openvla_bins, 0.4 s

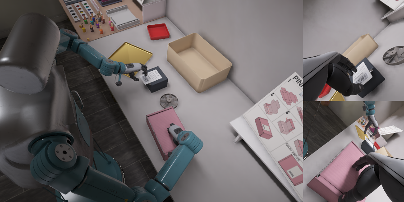R 111 185 1027, 6 54 84, -35 -78 53, 83, tips 15 -2 124, 22 95 125, 4 96 125. L -58 -138 1220, 33 39 86, -82 57 6, 35, tips 15 -22 124, 21 -72 125, 4 -72 125. Base. Camera 1030, 1 -58 -81

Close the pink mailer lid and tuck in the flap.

128 128 128 128 128 128 180 128 128 128 127 129 128 128 128 128 130 131 136 131 132 125 94 128 128 128 128 128 128 128 128 128 128 128 128
